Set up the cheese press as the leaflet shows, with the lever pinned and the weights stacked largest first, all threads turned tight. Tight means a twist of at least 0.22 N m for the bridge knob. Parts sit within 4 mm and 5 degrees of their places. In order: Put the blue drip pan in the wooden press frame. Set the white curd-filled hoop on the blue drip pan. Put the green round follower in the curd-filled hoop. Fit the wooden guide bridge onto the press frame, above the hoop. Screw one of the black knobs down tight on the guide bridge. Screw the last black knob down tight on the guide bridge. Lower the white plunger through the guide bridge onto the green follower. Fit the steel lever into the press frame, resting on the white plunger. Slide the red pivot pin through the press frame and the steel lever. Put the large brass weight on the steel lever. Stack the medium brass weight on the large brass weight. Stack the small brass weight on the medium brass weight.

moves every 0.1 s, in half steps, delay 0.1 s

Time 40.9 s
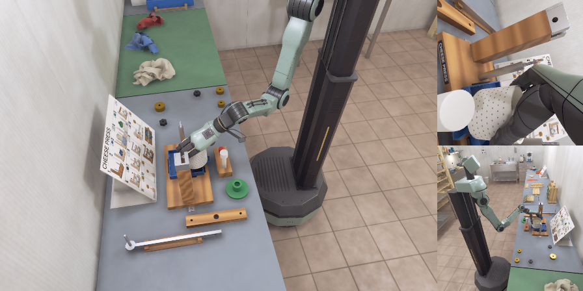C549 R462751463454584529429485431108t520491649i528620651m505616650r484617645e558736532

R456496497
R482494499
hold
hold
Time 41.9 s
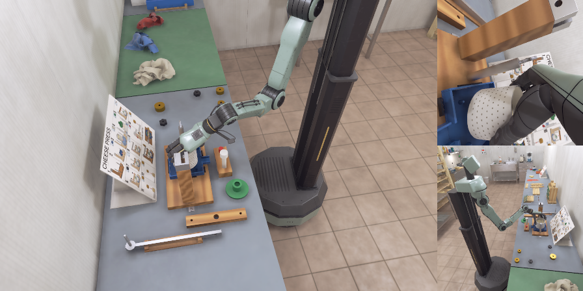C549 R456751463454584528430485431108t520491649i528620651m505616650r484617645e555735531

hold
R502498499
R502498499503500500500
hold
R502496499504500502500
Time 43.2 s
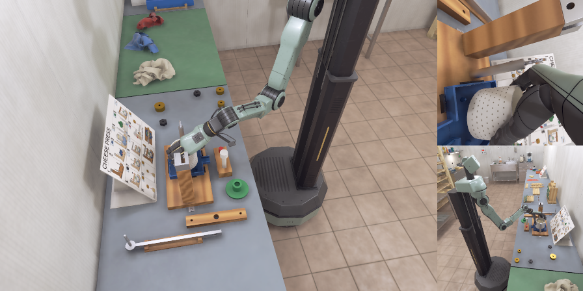C549 R456753462452581535430489430108t520491649i528620651m506616651r484617645e555734529

R503506500
R503506500
R503508500
R502508499
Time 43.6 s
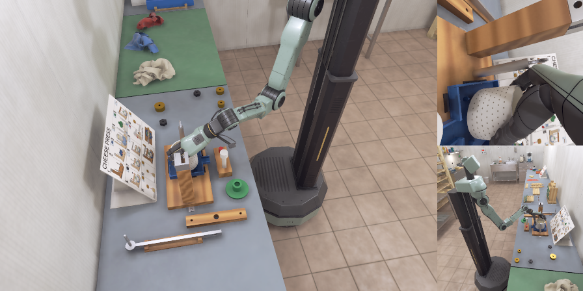C549 R456755462453581535430489430108t520491649i528620651m506616651r484617645e555735529

R500506500
R501506502
R501508502
R503504500
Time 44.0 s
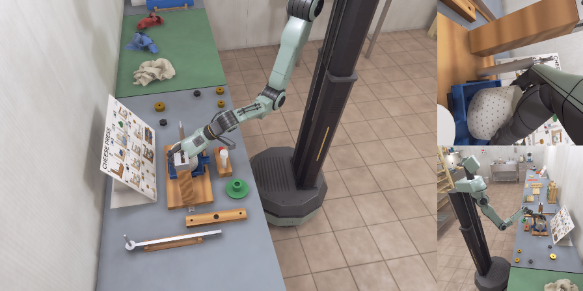C549 R456757462452581535430489430108t520491649i528620651m506616650r484617645e556735530

hold
Ri499496501
hold
R500502500t499521504i499497501m500492501
Rt500508502i500499501m500496501
Rt500499500i501500500m500499500
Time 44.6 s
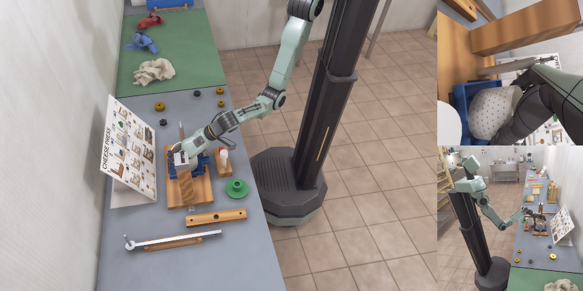C549 R456757462452581535430489430108t519492649i527621650m505617651r484617645e556735530

Ri501500500m500499500r500501500
Rt501500500i500501500m501500500
Rt501501501m500501500r500502500
Rt501500500i499503499m500502500r500503500
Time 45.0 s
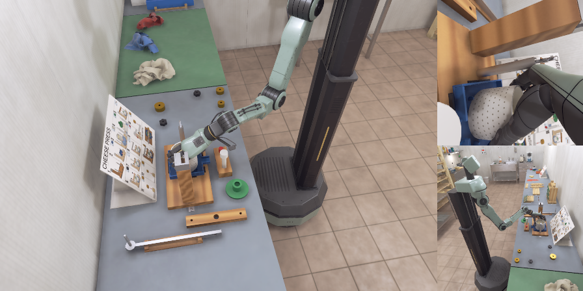C549 R456758462452581535430489430114t520488648i528623650m505619651r483619645e556735530

Rt500495498i500507497m500507499r500507500
Rt500493497i500508496m500511497r500511498
Rt500494497i500506497
Rt500498499i500506497m500504498
Ri500505498
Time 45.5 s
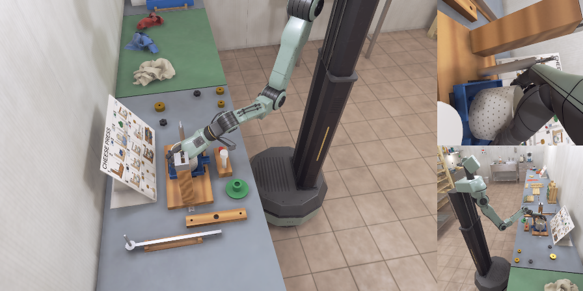C549 R456758462452581535430489430115t520482645i527626649m505630648r483630644e556735530

R500498500i500504498
R500490500i500503498
R500476500
R500458500
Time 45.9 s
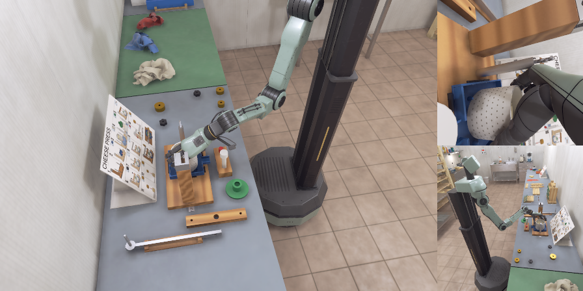C549 R456755462452581535430489430115t520482645i527625649m505630648r483630644e555735529

R501446502
R501448502
R500460500
R499478498
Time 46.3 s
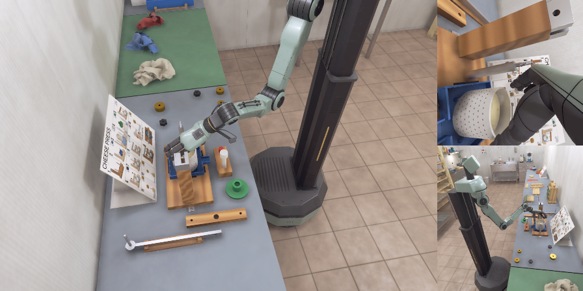C549 R456745462452581535430489430115t520482645i527624649m505630648r483630644e553733527

hold
hold
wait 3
Rt500501500i498504498m500485500r500494501
Rt500503501i496503498m500455491r500468499
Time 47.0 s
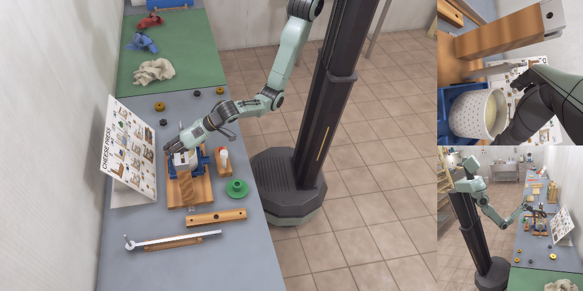C549 R456744462452581535430489430115t520482645i527624649m505629648r483630644e553733527

Rt500503502i494502499m501435466r502429475
Rt500504502i495502499m503445451r503430445
Rt500502501m500472457r501460442
hold
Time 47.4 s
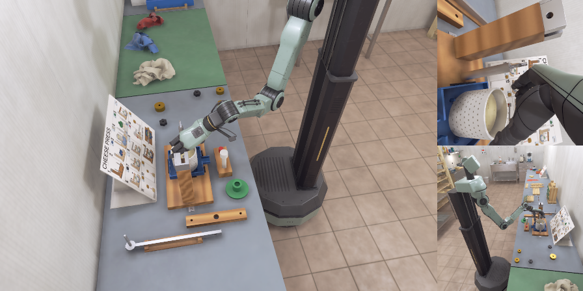C549 R456744462452581535430489430085t520486647i521624649m507557605r485551602e553733527

Rm501498491
Rm501500496r501500496
R503496503502498499500t500508502i500497501
R513490507502492499500t500511501i500494501
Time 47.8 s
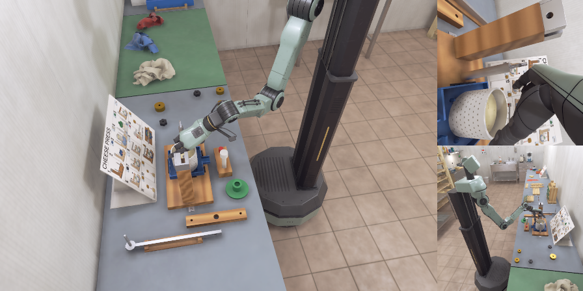C549 R457744462452581535430489429083t520487647i520625648m508553590r487548580e553733527

R533482512502484499500t500513501i500491501
R559470516503476497500t499511500i499491501
R579464516503470495500t499510500i499491500
R589468508505466493500t500511500i500490500
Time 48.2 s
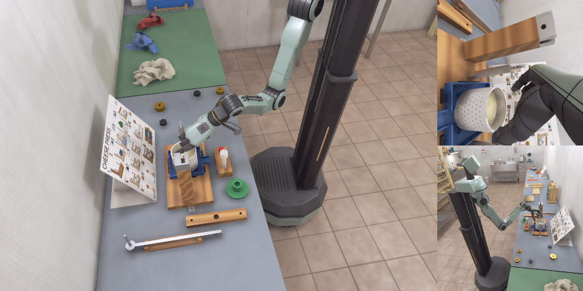C549 R466739465449581529441492420061t519503649i519614650m508553589r487548580e559736533

R590476500505466493500t500511500i500490500
R588486491503466495500t500511500i500490500
R586492482503466495500t500508500i500490500
R581500476503466495500t500502500i500496500
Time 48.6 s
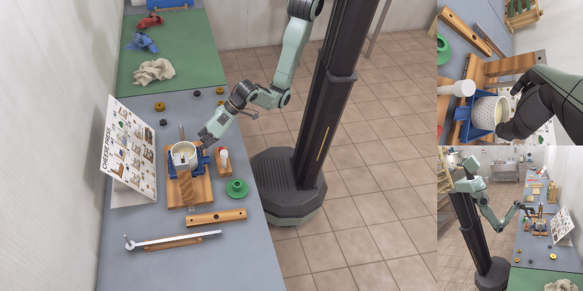C549 R485734464445582518464496407041t519516649i519600650m508553589r487548580e565739538

R579508470503464495500t500501500i500496500
R574516464503464495500
R570526459503466495500t501508499i501490499m500500498r500501498
R565534453501466494500t500501500i500498500m499500500r500501500
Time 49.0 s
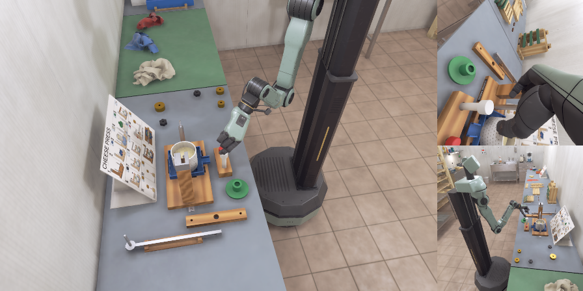C549 R502737456444583505490499401036t519519649i519594650m508553589r487548580e569740541

R557544449499464496500m500500501r500500501
R550554447500464497500
R540562447500464497500t500499500
R528572446500464497500
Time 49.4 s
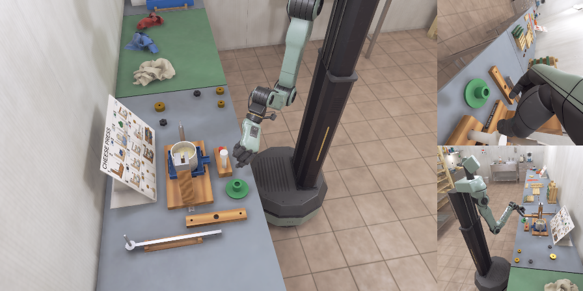C549 R514747445446584491516500401034t519520649i519593650m508553590r487548580e572741543

R514572453500470497500
R499558470499480498500
R493538485499488498500
R496518495499494498500
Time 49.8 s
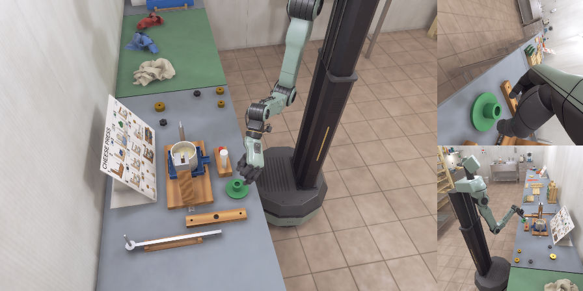C549 R517761436450585482535501406034t519520649i519593650m508553590r487548580e571741542

hold
hold
hold
hold
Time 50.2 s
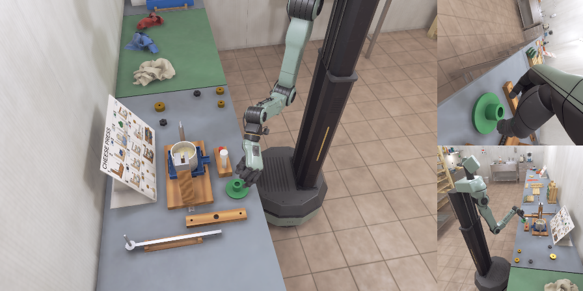C549 R516762435451585481536500407034t519520649i519593650m508553590r487548580e571741542

hold
hold
R500502500
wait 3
R493512498
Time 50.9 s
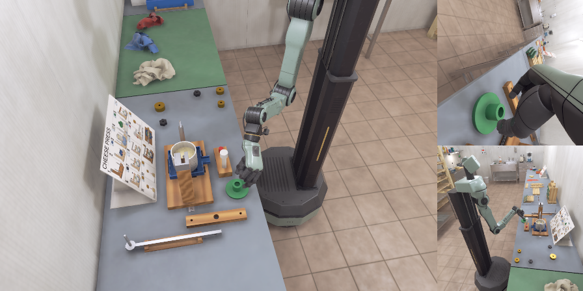C549 R516762435451585481536500407034t519520649i519593650m508553590r487548580e571741542

R487524497500498500500
R483530495
R485532494
R489526496
